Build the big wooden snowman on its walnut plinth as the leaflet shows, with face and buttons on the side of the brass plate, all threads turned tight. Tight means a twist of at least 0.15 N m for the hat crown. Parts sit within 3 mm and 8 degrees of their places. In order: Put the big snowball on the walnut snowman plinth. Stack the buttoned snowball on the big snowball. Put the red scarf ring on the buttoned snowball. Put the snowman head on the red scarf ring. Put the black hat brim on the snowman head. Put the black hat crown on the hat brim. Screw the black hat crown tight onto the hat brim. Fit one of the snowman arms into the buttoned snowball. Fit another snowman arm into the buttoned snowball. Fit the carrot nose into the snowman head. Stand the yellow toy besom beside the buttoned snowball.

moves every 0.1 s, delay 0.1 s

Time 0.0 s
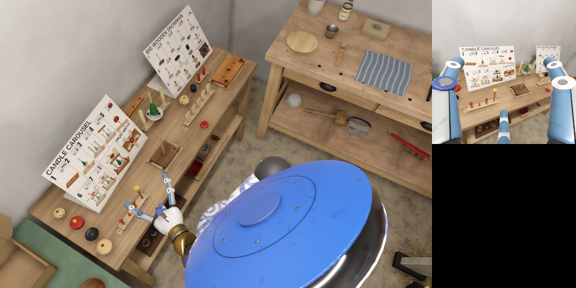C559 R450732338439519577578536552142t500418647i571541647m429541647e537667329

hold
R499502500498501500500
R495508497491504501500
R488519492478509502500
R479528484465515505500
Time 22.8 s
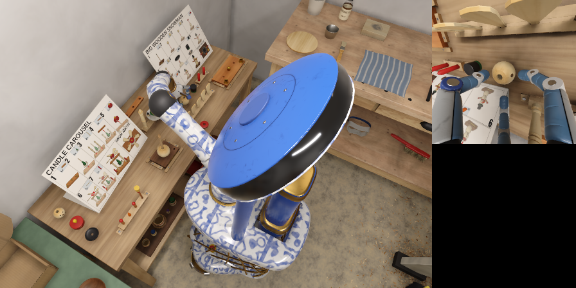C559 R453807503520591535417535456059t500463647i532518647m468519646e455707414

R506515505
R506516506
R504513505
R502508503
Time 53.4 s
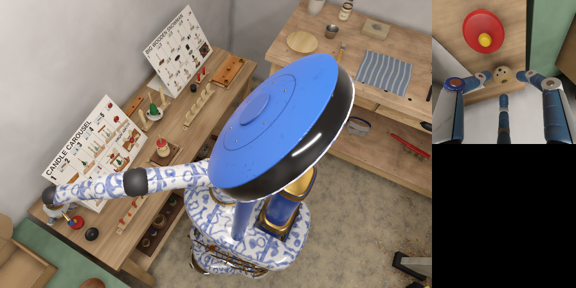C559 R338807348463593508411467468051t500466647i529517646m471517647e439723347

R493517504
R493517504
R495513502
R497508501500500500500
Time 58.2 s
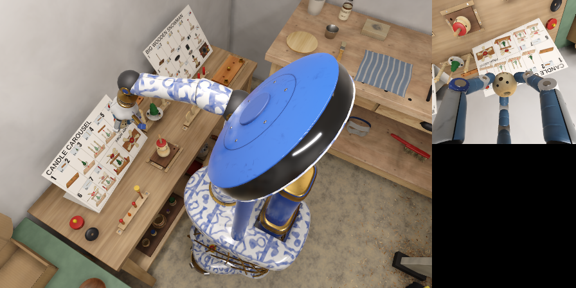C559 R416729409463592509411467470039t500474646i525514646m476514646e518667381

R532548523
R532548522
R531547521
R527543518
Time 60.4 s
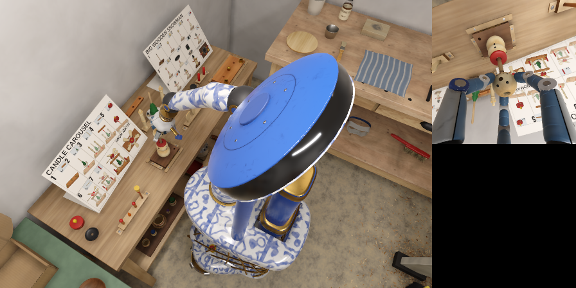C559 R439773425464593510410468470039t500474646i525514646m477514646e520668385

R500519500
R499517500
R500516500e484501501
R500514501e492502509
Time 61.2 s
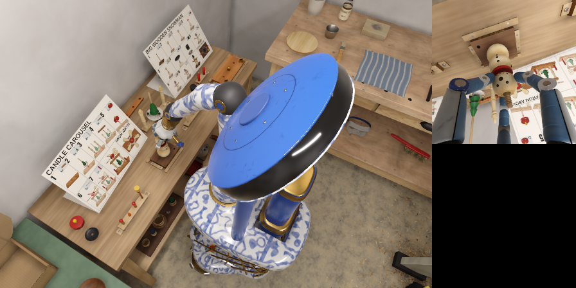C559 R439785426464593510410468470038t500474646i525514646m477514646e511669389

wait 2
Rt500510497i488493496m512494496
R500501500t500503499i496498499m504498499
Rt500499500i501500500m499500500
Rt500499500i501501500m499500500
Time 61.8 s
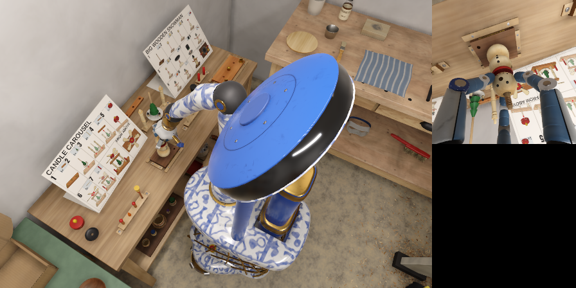C559 R439785425464593510410468470040t500473646i526514646m476514646e511669390

Rt500498500i501501500m499501500
Rt500498500i501501500m498501500
R500500500t500495500i503502500m496502500
Rt500495500i503502500m496502500
hold
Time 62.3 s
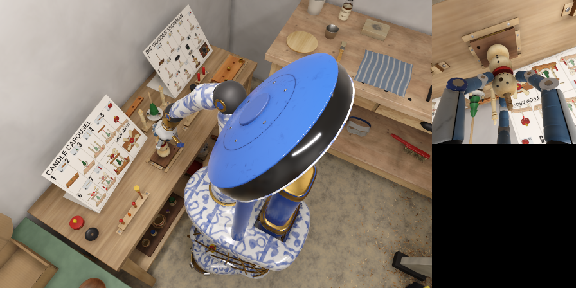C559 R439785425464593510410468470048t500468646i529516647m472516646e511669390

hold
Rt500499500
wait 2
R502494500t500494500i505503500m495503500
R504490499e504497486
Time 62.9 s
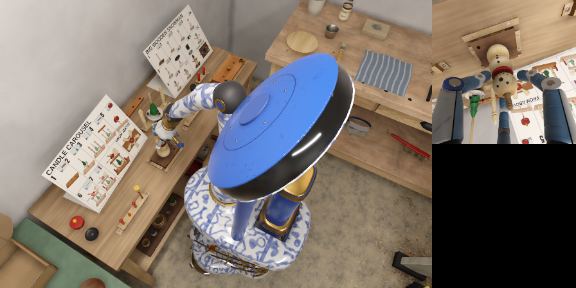C559 R439785425464593510410468470053t500465646i530517647m470517646e511669390

R505488498500500501500e506497486
R505488499m498501500e509498489
R505489498499500500500e514500496
R504488498
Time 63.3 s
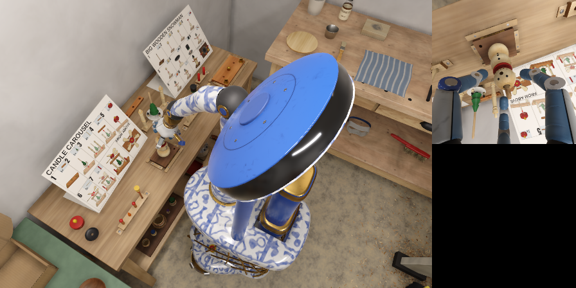C559 R441780425463593510410467471064t500460646i535520647m465520646e515668384

R505487499500500500500
R505487499
R505488499
R506481494500498499500
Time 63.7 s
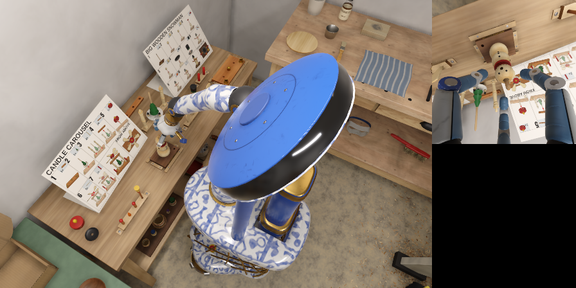C559 R443774424463592510410467470064t500460646i535520647m465520646e524668385

R510469485502494498500
R509465472505487497500
R503470458507478495500
R495478448508472493500
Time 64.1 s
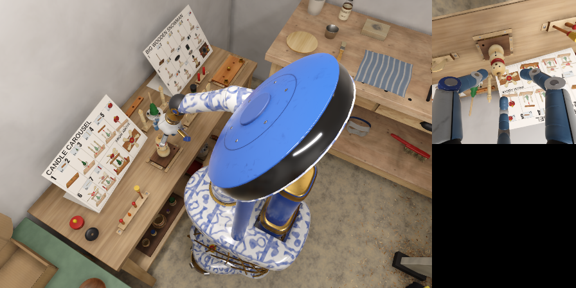C559 R447761413465593510416474452064t500460646i535520647m465520646e540672383

R491481444508469492500
R484486444508468492500
R473491448508467493500
R463496450507467493500
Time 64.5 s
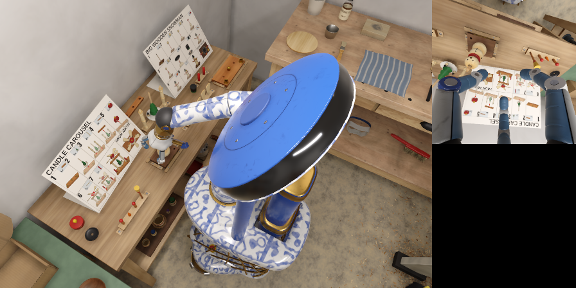C559 R442755392471595509440489420064t500460646i535520647m465520646e540672385

R458499451506467493500
R456501452506466493500
R456501453505466493500
R456502454505466494500
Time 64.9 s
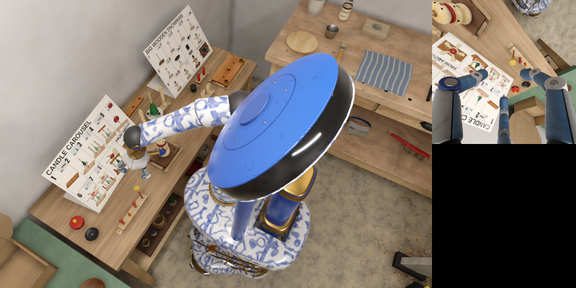C559 R425754372478597507485504401064t500460646i535520647m465520646e518667380

R456506455504466495500
R458517460503465495500
R462532467503465495500
R464543473503466495500
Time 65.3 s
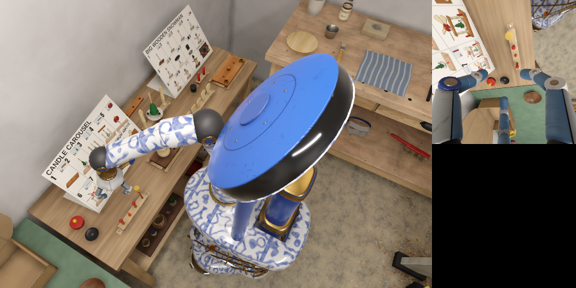C559 R407759354485599504535509407064t500460646i535520647m465520646e495670366

R465548476503466496500
R466550477502465496500e451529480
R466551477501465496500e451533483
R466552477500465496500
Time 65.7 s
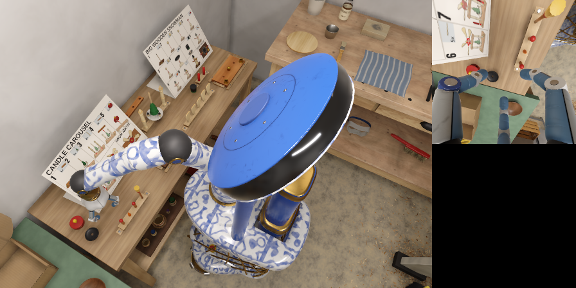C559 R393780343492600503577508437064t500460646i535520647m465520646e473680355

R467552478500465496500
R468550479500467497500
R469547479499468497500
R477536484499475498500
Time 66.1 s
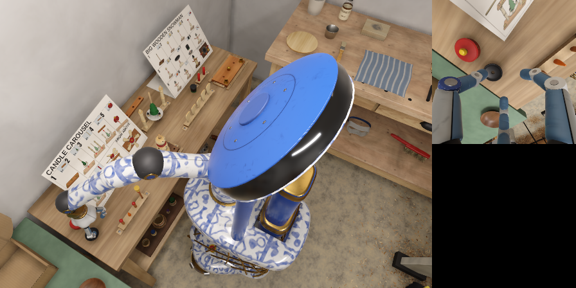C559 R377803332499600501599501487064t500460646i535520647m465520646e448704351

R487521491499486500500
R495510495499493500500
R497506498499496500500
R497504499
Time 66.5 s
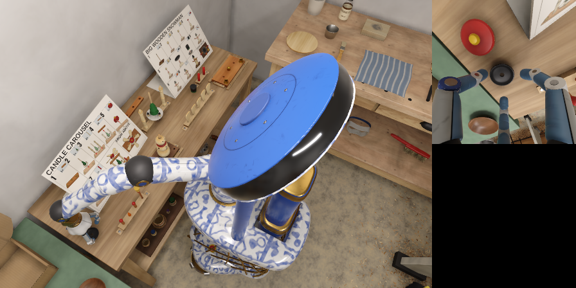C559 R374809330501600500600499501064t500460646i535520647m465520646e443710351

hold
hold
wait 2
R500502499
R500506499
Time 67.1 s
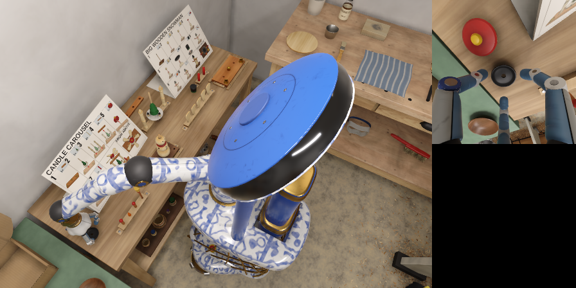C559 R373810329500600500600500502064t500460646i535520647m465520646e443711351

R500512499
R500516499
R500515499
R500511500
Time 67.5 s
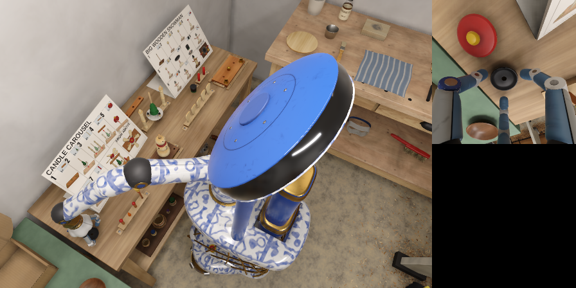C559 R373816329500600500600500502064t500460646i535520647m465520646e441715351

R500506501e500503495
Re501501495
hold
hold
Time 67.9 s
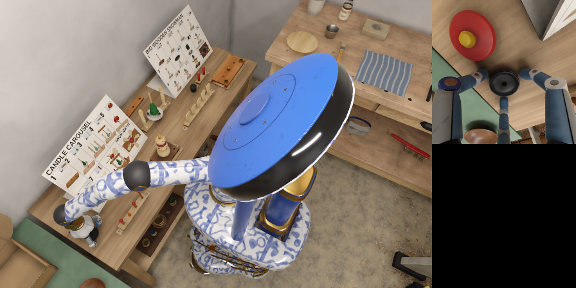C559 R373818329500600500600500502064t500460646i535520647m465520646e441715349

R500501499
R500503499e499502503
R500500500
hold
hold
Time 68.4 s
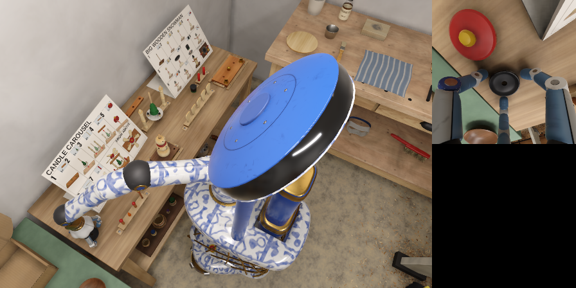C559 R373818329500600500600500502065t500460646i536520646m465520646e441716350

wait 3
Rt500501500i498500500m501500500
R500501500500499501500t500507500i494497500m506497500
Rt500512500i490494500m510494500
Ri490494500m509495500
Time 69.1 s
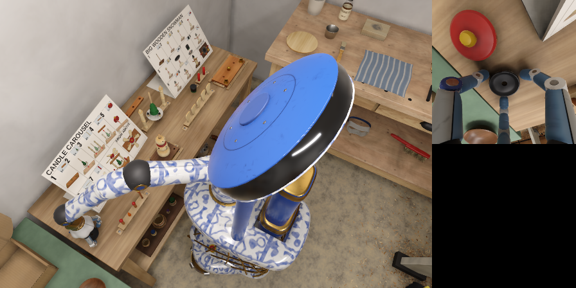C559 R373818329500600500600500503055t500466647i532518647m470517647e441715350

Rt500502499i496498499m504498499
R500502500500500500500t500504498i492495497m508495497
Rt500505498i491495497
R500501500
Ri492496498m507496498
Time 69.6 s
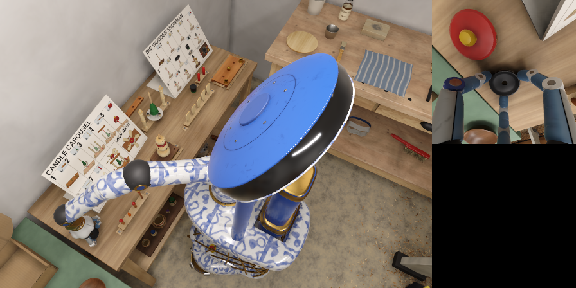C559 R373818329500600500600500503053t500466646i531518646m471517646e441715350

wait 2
R500500500
R500498500
R500493500
R501486501500501500500
R504475506500504500500
R508466512500507500500
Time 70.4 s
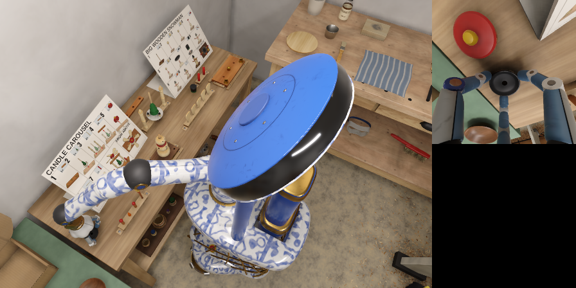C559 R373814329500600500600500501053t500466646i531518646m471517646e443711351

R514458520500510500500
R518452525500513499500
R520449528500515499500
R520449529501515499500
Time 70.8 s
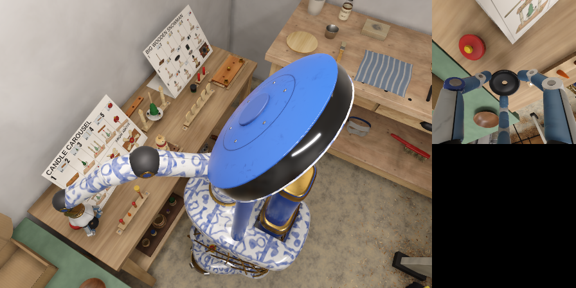C559 R379795338499600500599501485053t500466646i531518646m471517646e453695357

R520450529501515499500e529469510
R521453530500516499500e530472509
R524462533500516499500
R528473539500515499500
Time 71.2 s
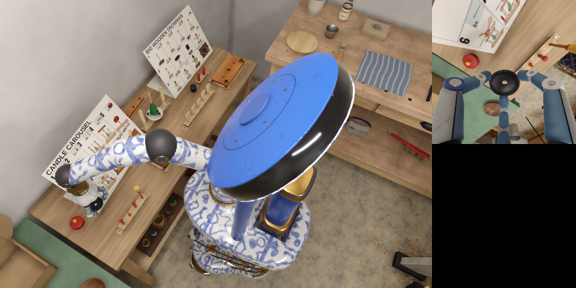C559 R387777349499600500594501465053t500466646i531518646m471517646e463685361

R531486545501515499500
R533495549501515499500
R534499550500515499500
R535500550500515499500
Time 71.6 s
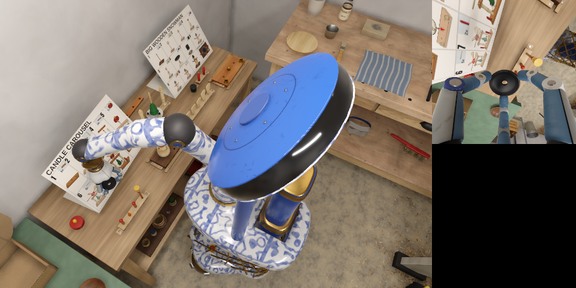C559 R401769371499600500582501443053t500466646i531518646m471517646e479675370

R535500550501515499500
R535500550501515499500
R535500550500516499500
R535500551500516499500
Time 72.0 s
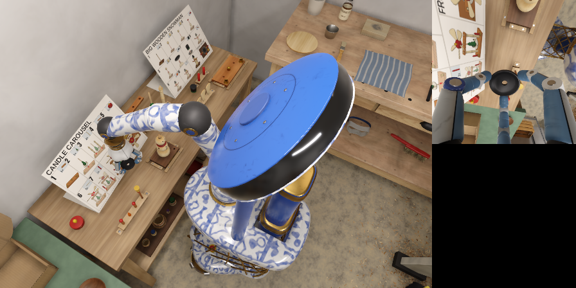C559 R414769390499600500569501428053t500466646i531518646m471517646e487671374

R535500551501515499500
R534500549501515499500
R532499546500514499500
R529500541500512499500
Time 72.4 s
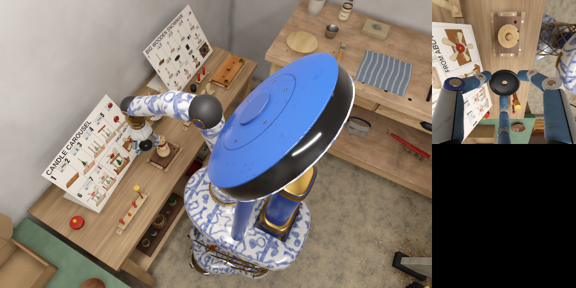C559 R431769414499600500548501412053t500466646i531518646m471517646e495669379

R519500528501508500500
R509500514501504500500
R504500506501502499500
R502500504
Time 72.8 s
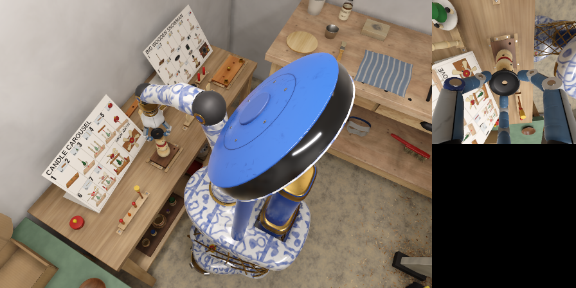C559 R438769425499600500539500408053t500466646i531518646m471517646e496669381

R501499502
hold
R500500500
hold
